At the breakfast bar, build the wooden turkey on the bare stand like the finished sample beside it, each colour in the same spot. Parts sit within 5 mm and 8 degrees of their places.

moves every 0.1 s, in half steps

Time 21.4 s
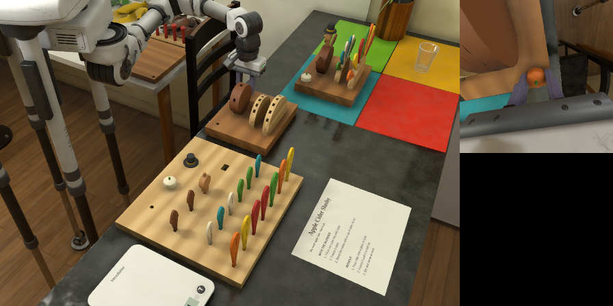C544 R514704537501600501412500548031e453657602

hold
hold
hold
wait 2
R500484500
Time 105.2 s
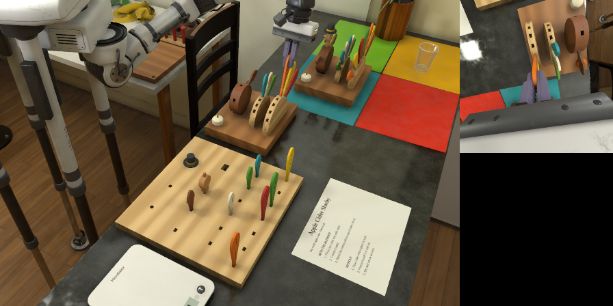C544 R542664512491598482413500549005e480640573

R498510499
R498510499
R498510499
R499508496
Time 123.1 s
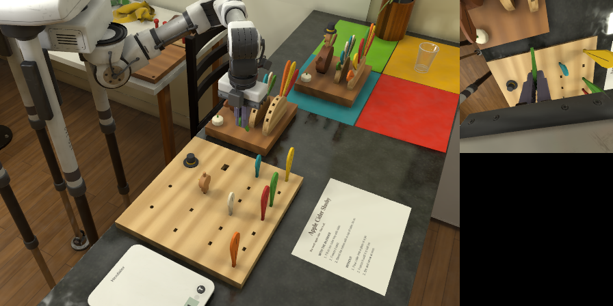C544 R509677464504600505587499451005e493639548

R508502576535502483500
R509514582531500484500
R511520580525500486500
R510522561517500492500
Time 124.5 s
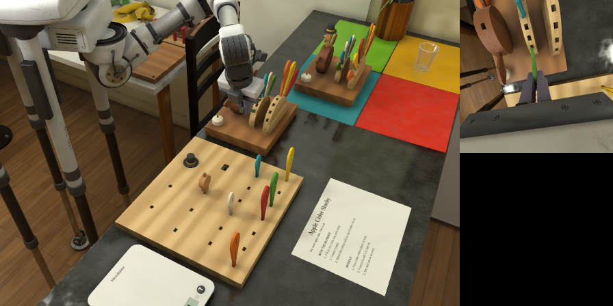C544 R512683484516595527587500451005e487634557

R504506507
R504508507
R504508507
R504506507
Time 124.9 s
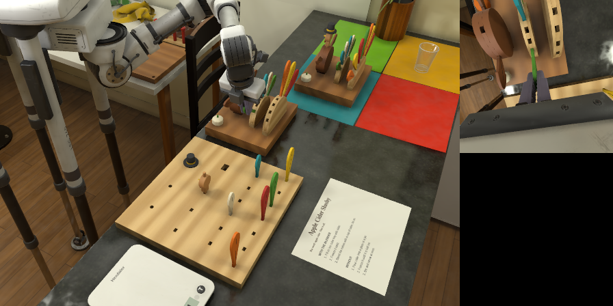C544 R513684486516595527587499451005e487635559

R504506507
R504508507
R504508507
R504506507
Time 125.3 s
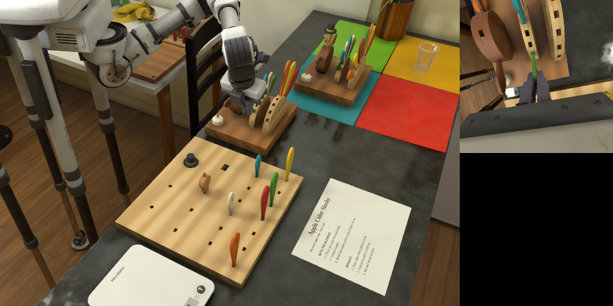C544 R514686487516595527587500451005e487635560

R504506507
R503506505
R503504503
hold
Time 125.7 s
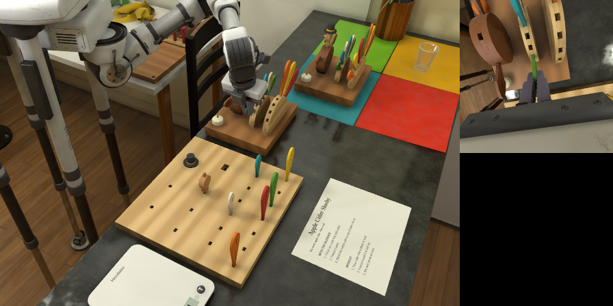C544 R515687488516595527587500451005e486636561

hold
hold
R500500500500500500517
hold
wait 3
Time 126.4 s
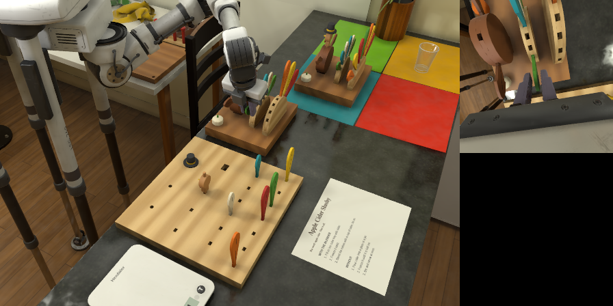C544 R515687488516595527587500451022e486636561

hold
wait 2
R494490491498500500500
R488480476493500504500
R480474451483500508500
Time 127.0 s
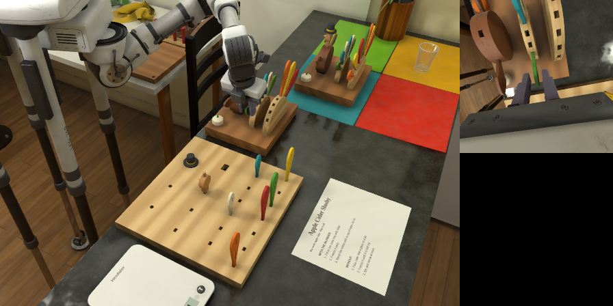C544 R513685486515596525587499451022e487636560

R478476431475500514504
R485480421469500518500
R498486422467498518500e525534476
R511490425467498518500e527542475
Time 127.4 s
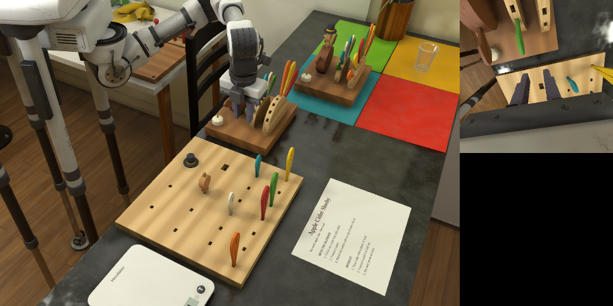C544 R510681471503600505587499451026e491640555

R520494427467500518500
R528498428467500516500
R532504427469500516500
R530514425471500515500
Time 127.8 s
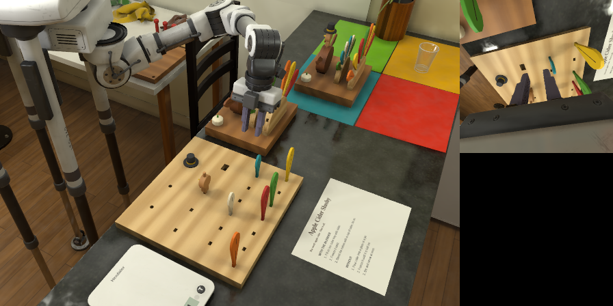C544 R515680456491598482587500452026e496648549

R525524430474500512500
R516528453483500508500
R507524476
R500514492
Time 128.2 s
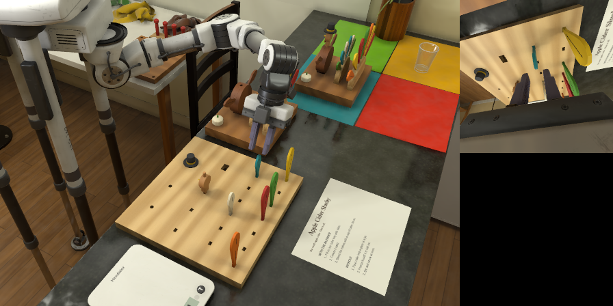C544 R519685445484594471587500451026e499656544

hold
hold
hold
R500512502
R502526501498498500500
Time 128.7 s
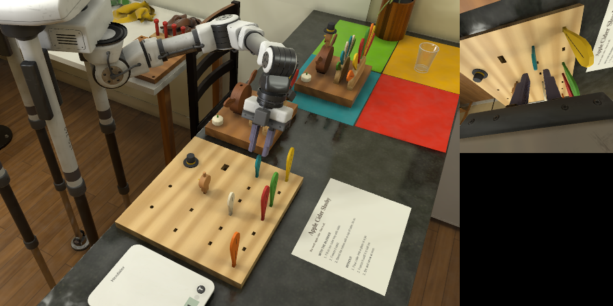C544 R519686445484594470587499451026e499656545

R502538501
R500544502
R500538502e502528508
R500528502
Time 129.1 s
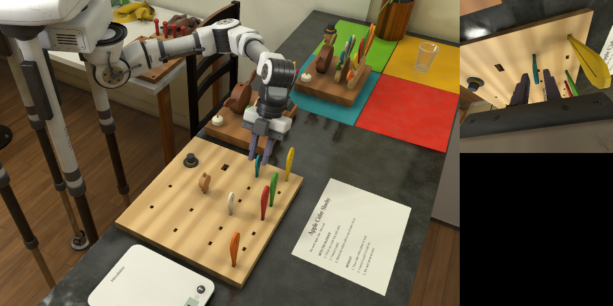C544 R519695445484594470588499452026e500661546

R500514500
hold
hold
R500500500500500500474
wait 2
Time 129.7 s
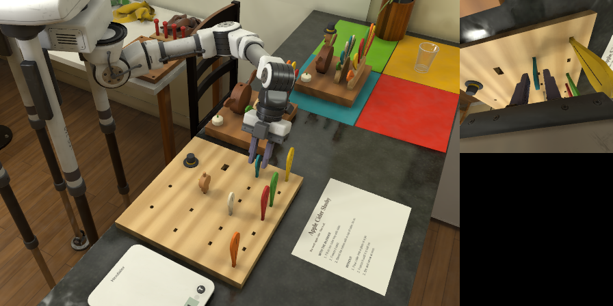C544 R519696446484594470588499452026e500663547

hold
hold
hold
hold
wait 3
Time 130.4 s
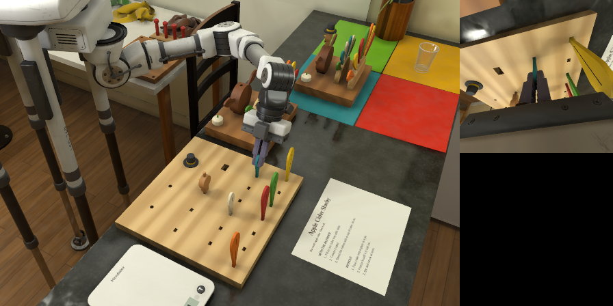C544 R519696446484594470588499452005e500663547

R500486500
R500468502
R499450515503500497500
R498442533507500496500
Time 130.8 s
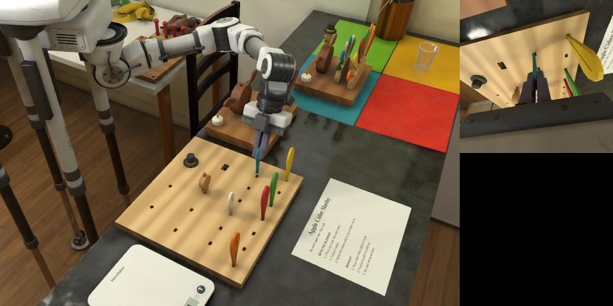C544 R519689447485595471588499452005e499659547

R502434561517500492500
R507432583526502488500
R511436592533502482500
R509446590535500482500
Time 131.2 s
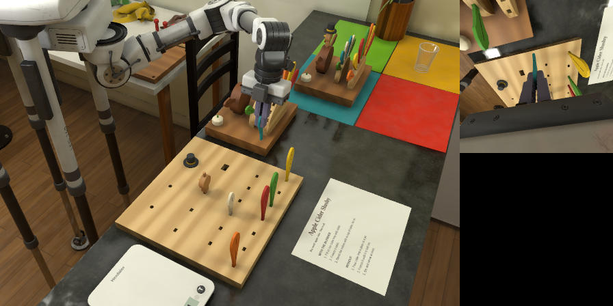C544 R521676464495599489587499451005e494646552

R502456596537500481500e469444526
R495468600535500483500
R480488599529500485500
R472508589522502489500
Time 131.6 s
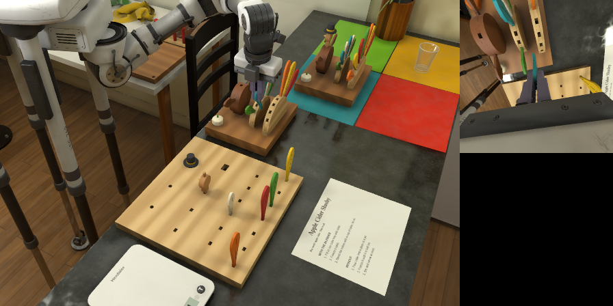C544 R518671484508599511587499451005e487636559

R475520561513502495500
R487522534
R497516513
hold
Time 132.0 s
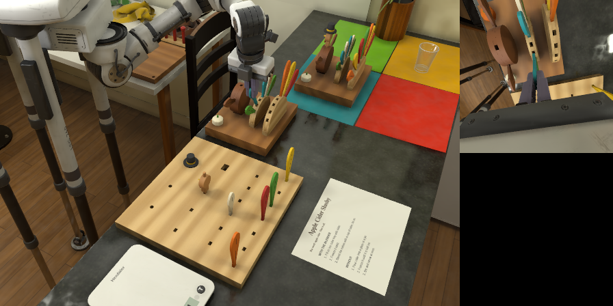C544 R516674491509598515587500451005e483636567

hold
hold
R500502500
R500504502
R501506504
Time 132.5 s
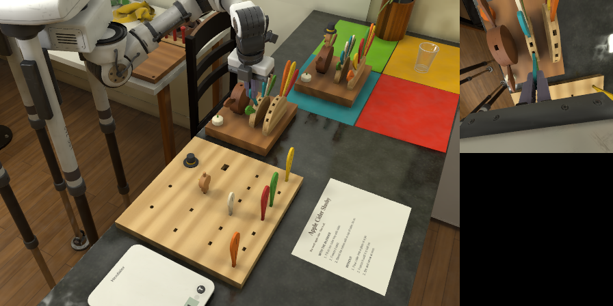C544 R516675491509598515587500451005e483636567

R501508504
R503508503
R503510505
R503510505
